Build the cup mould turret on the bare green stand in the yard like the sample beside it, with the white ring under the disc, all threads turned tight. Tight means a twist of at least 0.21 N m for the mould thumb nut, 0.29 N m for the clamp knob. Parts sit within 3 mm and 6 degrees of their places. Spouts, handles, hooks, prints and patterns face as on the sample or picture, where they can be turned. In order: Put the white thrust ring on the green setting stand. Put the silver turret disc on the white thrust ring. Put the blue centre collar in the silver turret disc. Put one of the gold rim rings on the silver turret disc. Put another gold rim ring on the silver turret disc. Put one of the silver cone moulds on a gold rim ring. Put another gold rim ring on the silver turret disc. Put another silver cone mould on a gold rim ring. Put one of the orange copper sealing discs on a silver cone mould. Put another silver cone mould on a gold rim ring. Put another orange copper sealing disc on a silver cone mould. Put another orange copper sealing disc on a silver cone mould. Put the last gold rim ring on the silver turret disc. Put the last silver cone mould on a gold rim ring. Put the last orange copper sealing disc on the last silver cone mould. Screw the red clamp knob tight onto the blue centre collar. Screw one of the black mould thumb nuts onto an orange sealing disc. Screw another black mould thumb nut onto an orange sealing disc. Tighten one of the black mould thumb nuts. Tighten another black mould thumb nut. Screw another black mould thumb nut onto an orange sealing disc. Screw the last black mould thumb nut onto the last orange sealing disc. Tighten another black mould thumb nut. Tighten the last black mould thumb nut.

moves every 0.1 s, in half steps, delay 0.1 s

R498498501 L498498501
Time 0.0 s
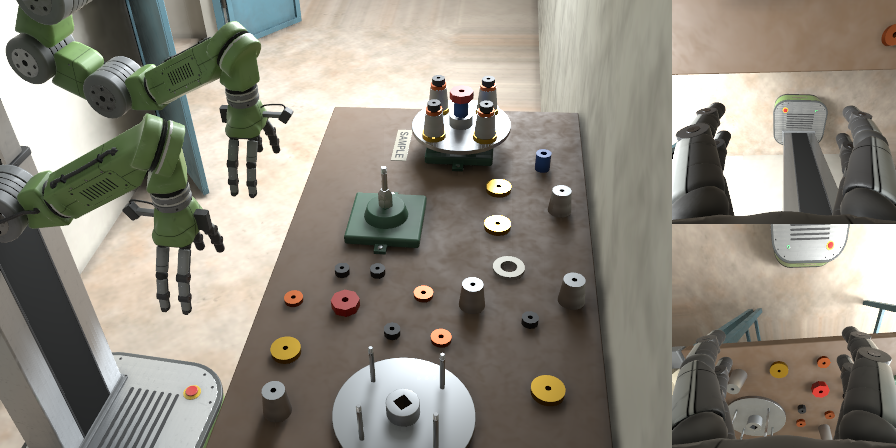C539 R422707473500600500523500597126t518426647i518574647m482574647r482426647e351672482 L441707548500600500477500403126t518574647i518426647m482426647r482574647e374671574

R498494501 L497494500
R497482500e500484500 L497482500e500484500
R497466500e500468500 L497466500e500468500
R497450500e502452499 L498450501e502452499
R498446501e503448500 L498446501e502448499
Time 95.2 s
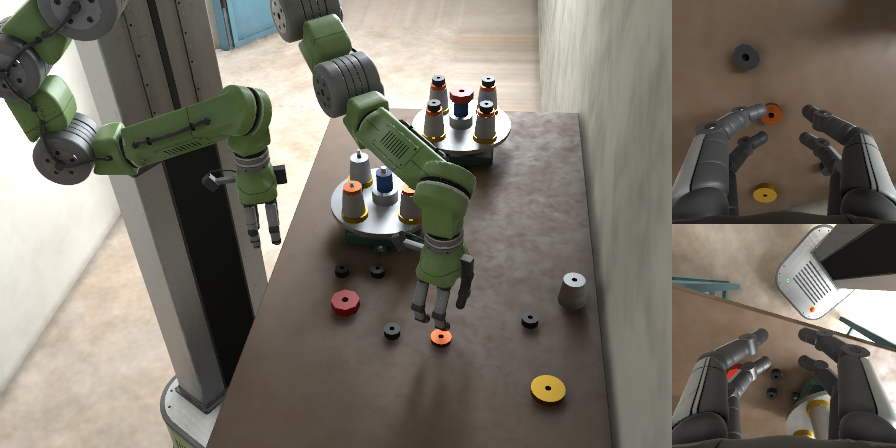C539 R448716509500600500487500599033t519475647i518524646m482525647r482476646e372665510 L524732465500600502554499584038t518527647i518473646m482473646r482527647e490656532

L494524487
L499512498
R500498503
hold
hold
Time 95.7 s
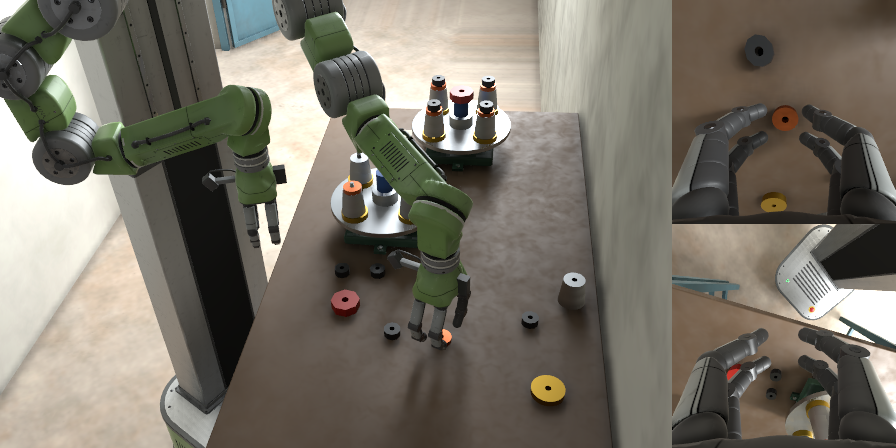C539 R448716510500600500487500599033t519475647i518524646m482525647r482476646e372665510 L523735463500600501554500584038t518527647i518473646m482473646r482527647e490655530

hold
hold
R500500503 L501498504
R501500504 L504498505
hold
L500500503
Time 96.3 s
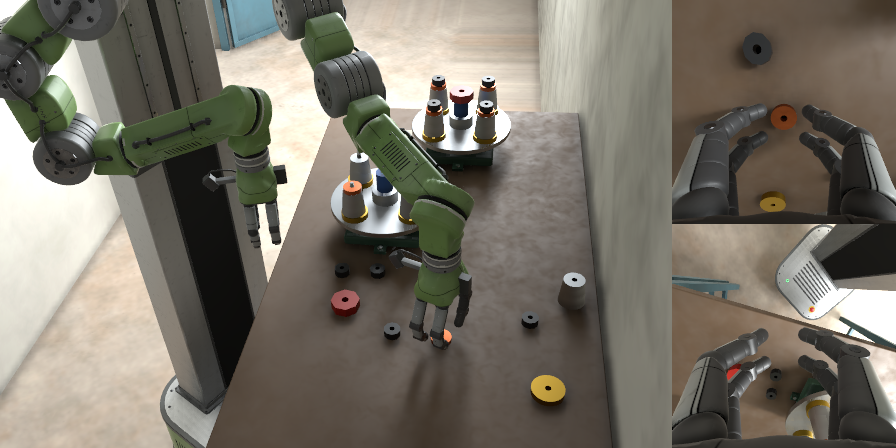C539 R448716510500600500487500599033t519475647i518524646m482525647r482476646e372665510 L524735463500600500554500584038t518527647i518473646m482473646r482527647e490655530

hold
hold
L498512501t500494500i500505500m500504500r500495500
L500524503
L500522503t500494500m500504500r500495500
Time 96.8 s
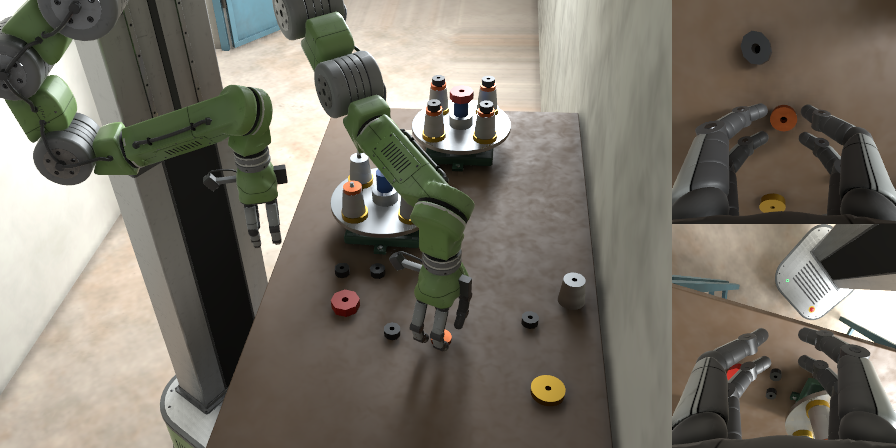C539 R448716510500600500487500599033t519475647i518524646m482525647r482476646e372665510 L524738463500600501554499584031t518523647i518476646m482475646r482524647e491655529

L500512503t500494500i500505500m500504500r500495500
Lt500494500i500504500m500504500r500495500
L498502504t500494500i500504500m500504500r500495500
Lt500494499i500504500m500504500r500495500
Lt500494499i500504500m500504500r500495500
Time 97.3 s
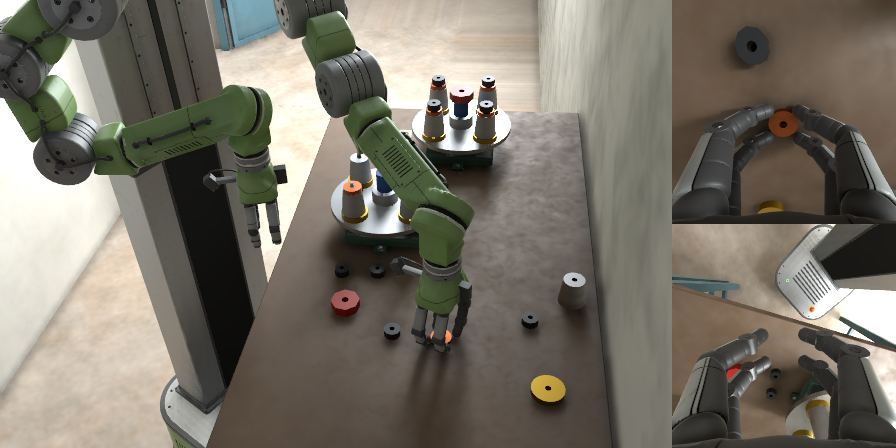C539 R448716510500600500487500599033t519475647i518524646m482525647r482476646e372665510 L524740463500600501554500584018t518515647i518482646m482481646r482518647e491654529

L498502501t500495500i500504500m500504500r500495500
Lt500501500i500504500m500504500r500495500
Lt500501500i500499500m500499500r500495500
Li500499500r500495500
Lt500497499i500503499m500503499r500498499
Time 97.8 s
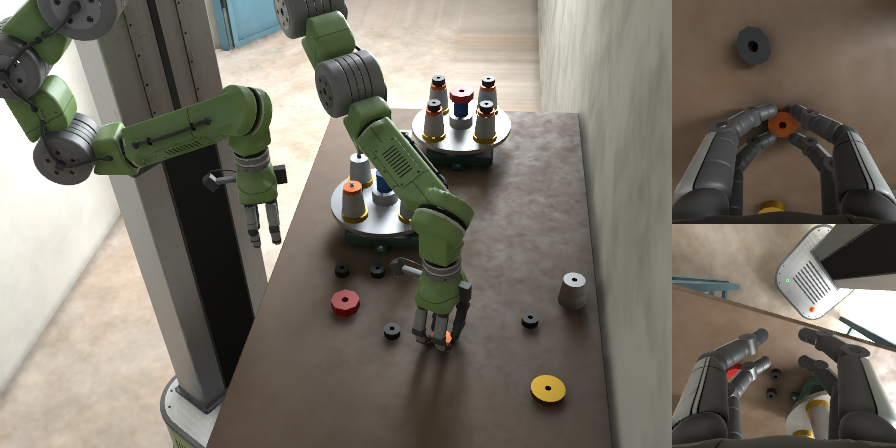C539 R448716510500600500487500599033t519475647i518524646m482525647r482476646e372665510 L524740463500600500554500584014t518513647i518484646m482482646r482512647e491654529

Lt500494498i500509498m500509498r500493497
Lt500491496i500514495m500514495r500489494
L498500504t500491496m500513495r500488494
L498488507r500488495
L498472510m500511496r500489496
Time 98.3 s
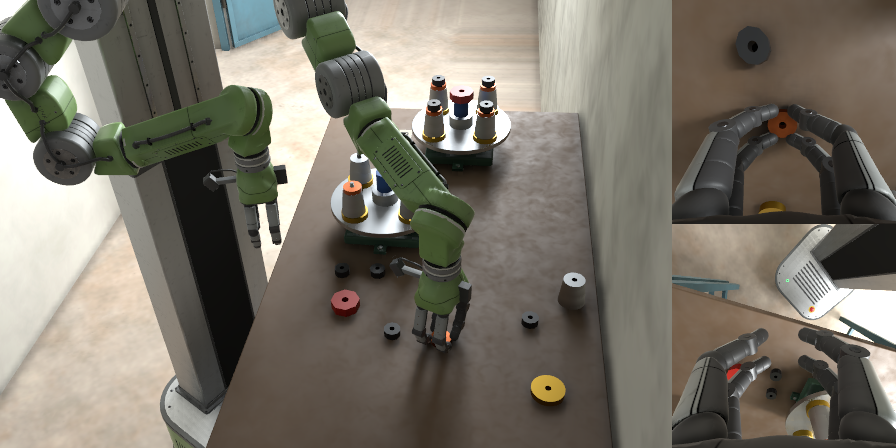C539 R448716509500600500487500599033t519475647i518524646m482525647r482476646e372665510 L523739463500600501554500584009t519511646i518486646m482486646r482510645e491655530

L494446521
L488426537
L477412565
L470408587
L466414607
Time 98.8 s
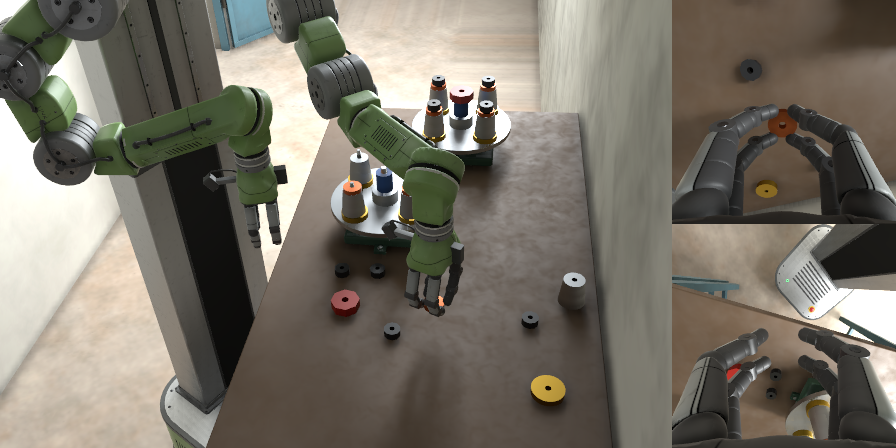C539 R448716510500600500487500599033t519475647i518524646m482525647r482476646e372665510 L520721475500600500554500584009t519511646i518486646m482486646r482510646e484663544

L463424615
L459438624
L459448626
L459458629
L459466632
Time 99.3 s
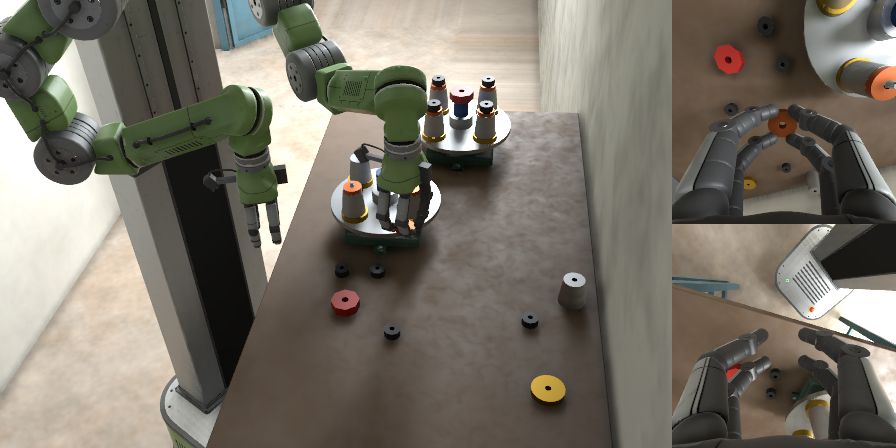C539 R448716510500600500487500599033t519475647i518524646m482525647r482476646e372665510 L510706505501600499554501584009t519511646i518486646m482486646r482510646e472665570

L456472635
Re500502500 L454476636e429470613
L456478635
L457480633
L459482624
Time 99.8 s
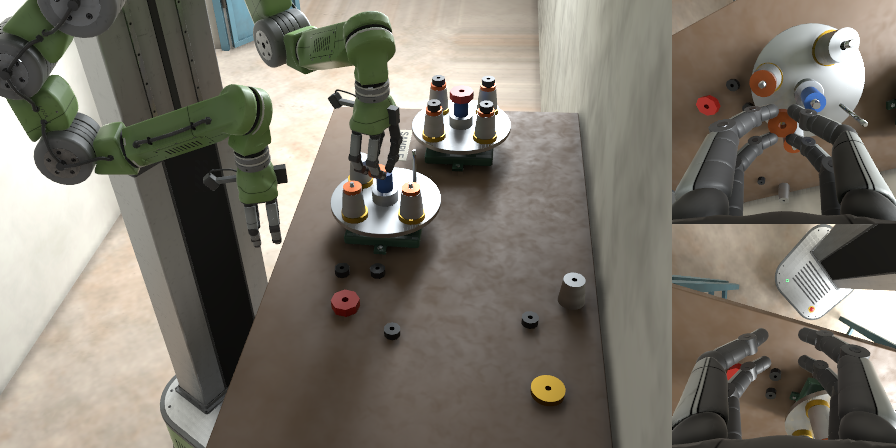C539 R448716510500600500487500599033t519475647i518524646m482525647r482476646e372665510 L499699539500600499554501584009t519511646i518486646m482486646r482510646e454660598

L464486611e419484566
L472502586
L480518563
L489524536
L495524515
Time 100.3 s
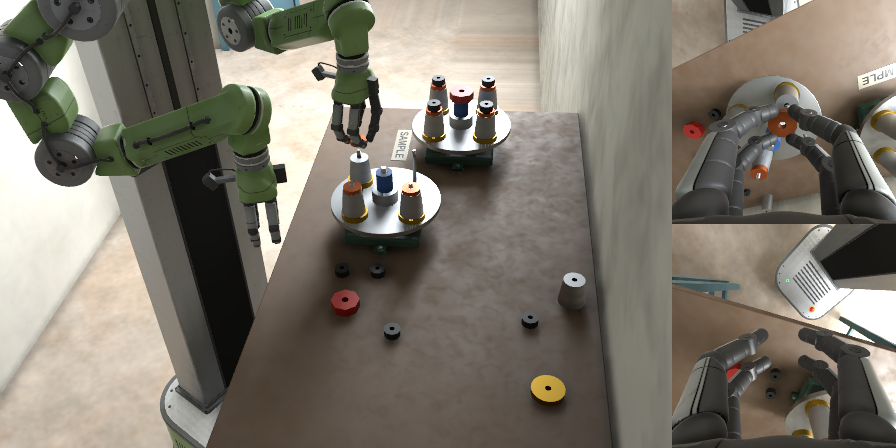C539 R448716510500600500487500599033t519475647i518524646m482525647r482476646e372666510 L492700559500600500554500584009t519511646i518486646m482486646r482510646e437659609

L498514504
Le500520497
Re500498500 Le502520496
L502500499
hold
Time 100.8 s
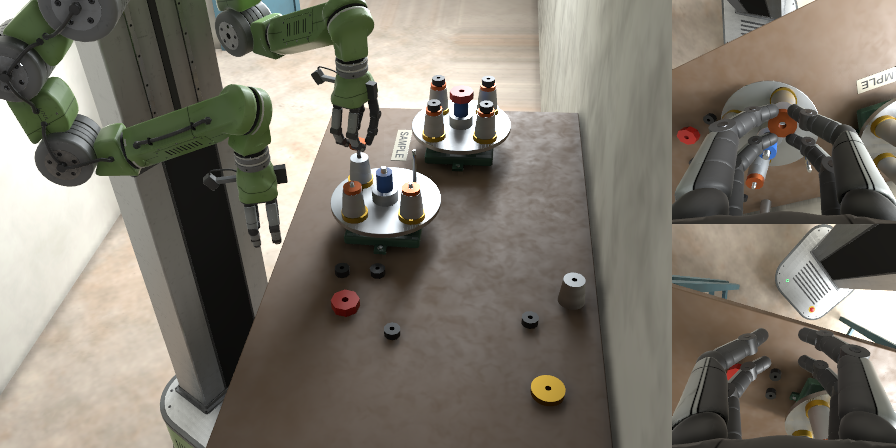C539 R448716510500600500487500599033t519475647i518524646m482525647r482476646e372666510 L492702560500600500554500584009t519511646i518486646m482486646r482510646e437662609

L500500500
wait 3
L499502498
hold
L500500500
hold
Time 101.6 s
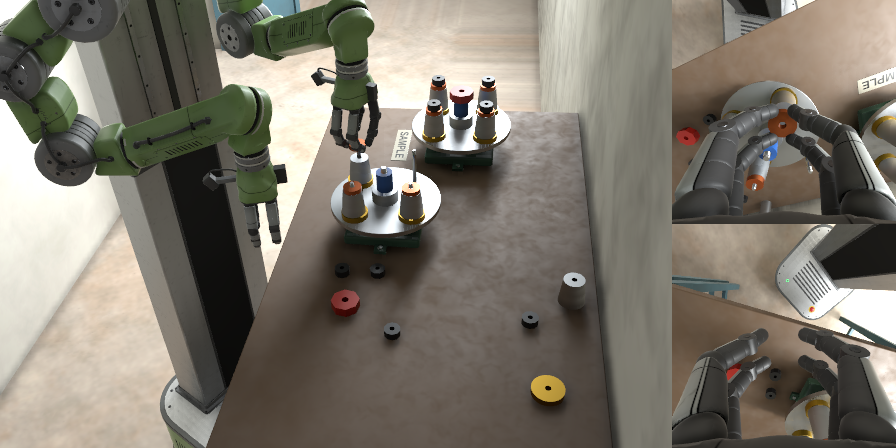C539 R448716510500600500487500599033t519475647i518524646m482525647r482476646e372666510 L492702560500600500554500584009t519511646i518486646m482486646r482510646e437662609

hold
L500504500i501512495m501511496r501490496
L501510502
L501514502
L501514502
L500516500
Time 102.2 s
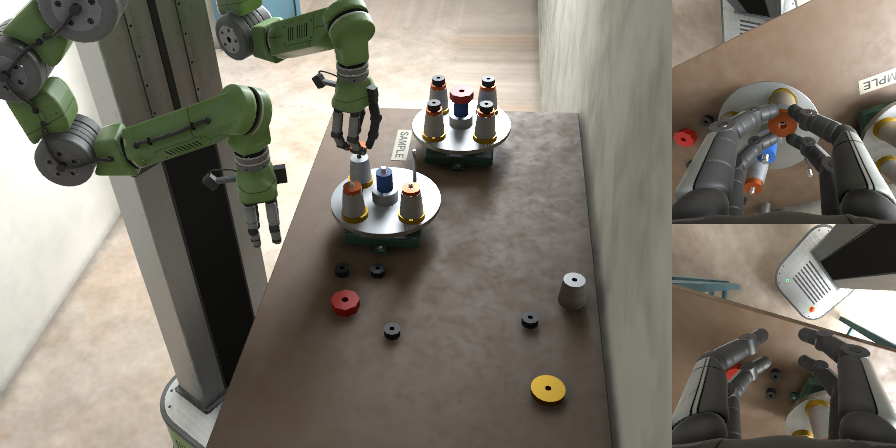C539 R448716510500600500487500599033t519475647i518524646m482525647r482476646e372666510 L492705560500600500554500584009t519511646i518486646m482486646r482510646e437663609

L500520500
L500518500
L500514500
L500508500
hold
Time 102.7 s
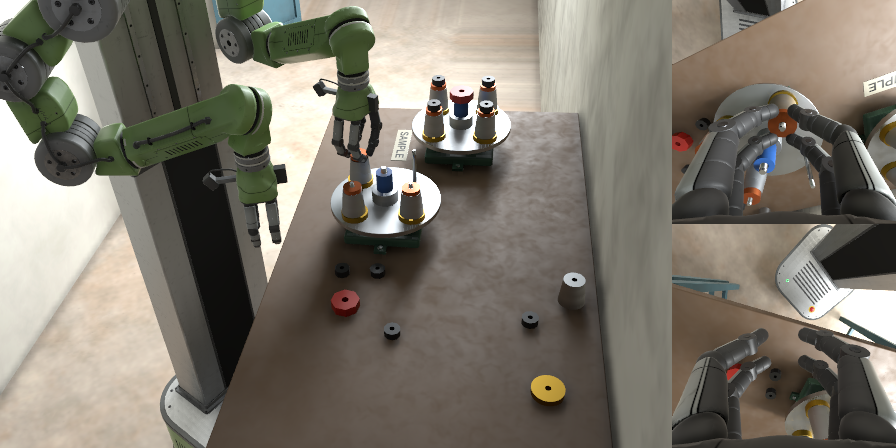C539 R448716510500600500487500599033t519475647i518524646m482525647r482476646e372666510 L492709560500600500554500584009t519511646i518486646m482486646r482510646e436665609

hold
hold
R500490500 L500500500500498500500t499494498i501509497m501508497r501492497
R500478500 Lt500498499i500503499m500503499r500497499
R500458500 L500500500500498500500t500501500i500499500m500499500r500501500
R500442500 Lt500501500i500499500m500499500r500501500
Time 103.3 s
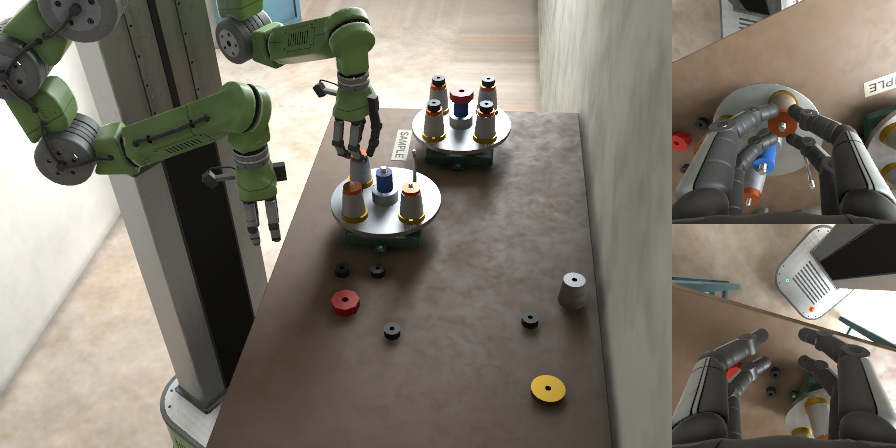C539 R448713510500600500487500599033t519475647i518524646m482525647r482476646e373664510 L492709560500600500554500584010t519512646i518486646m482485646r482511646e436665609

R501438502 L500498500t500502500i500498500m500498500r500502500
R503444500 L500494500t500502500i500498500m500498500r500502500
R500460500 L500486500t500507500i500494500m500494500r500508500
R500474500 L500478500t500510500i500490500m500491500r500512500
R500488500 L500466500i500493500m500493500r500510500
